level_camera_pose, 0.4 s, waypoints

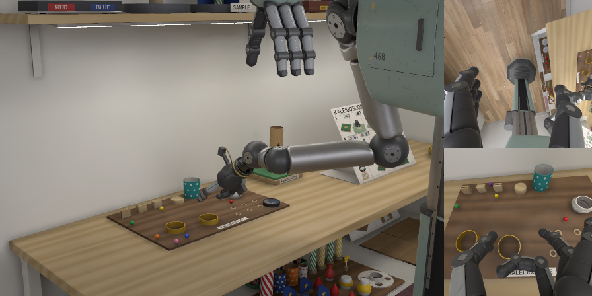R -25 546 1546, -51 68 53, 72 0 70, 73, tips 0 -46 145, 23 104 128, 0 44 147, -23 -22 98. L 81 82 874, 0 100 0, -39 0 92, 126, tips 0 76 145, 23 -74 147, 0 -74 147, -23 -74 147. Base. Camera 634, 0 25 97, 100 0 0
R494637637449568553572500570073t500500500i500500500m500500500r500500500 L520521468500600500461500592126t500500500i500500500m500500500r500500500 B500500500

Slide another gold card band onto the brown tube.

R492642629446564555571500570074 L520520469500600500461500592126
